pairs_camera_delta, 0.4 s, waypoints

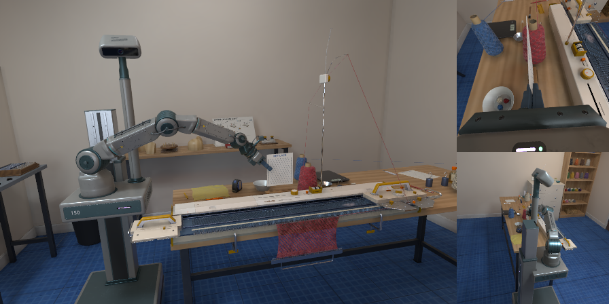R 212 84 1352, 73 63 26, 18 19 -96, 0. Base. Camera 528, -4 -98 -20

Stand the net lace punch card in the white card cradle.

position x=-17 y=-48 z=-52 rotation rx=-0.1 ry=+0.3 rz=-1.1 grip=+1 | base forward=+0 left=+0 turn_left=+0.0
